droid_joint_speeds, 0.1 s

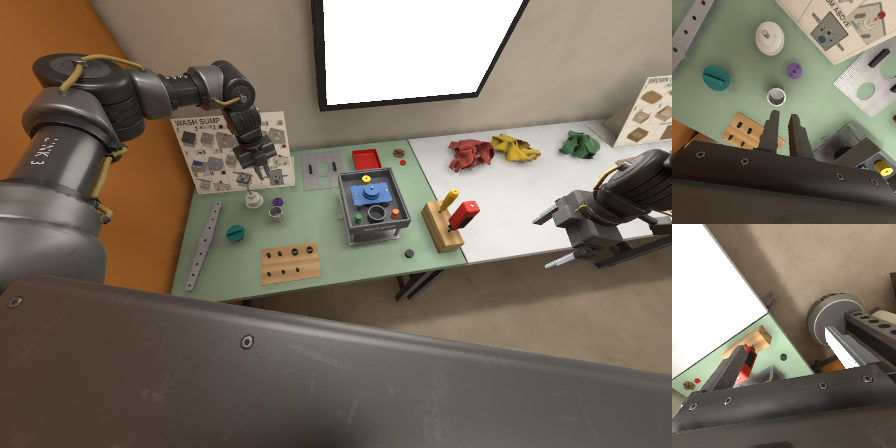R joints 115 64 -123 118 -77 5 -125, 412 -441 1130, 0 0 -100, -100 6 0, 110. L joints 91 31 -110 71 -72 7 -7, 600 324 1042, 0 0 -100, 67 -74 0, 15. Torso joints 914. Base. Camera 108 9 1595, 52 8 -85, 15 -99 0

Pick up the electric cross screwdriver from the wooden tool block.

[0.06, 0.09, 0.01, 0.13, -0.04, -0.03, 0.04, 0.00, 0.04, 0.10, 0.05, 0.25, -0.02, -0.10, 0.13, 0.87, 0.000, 0.216, 0.000, -0.01]
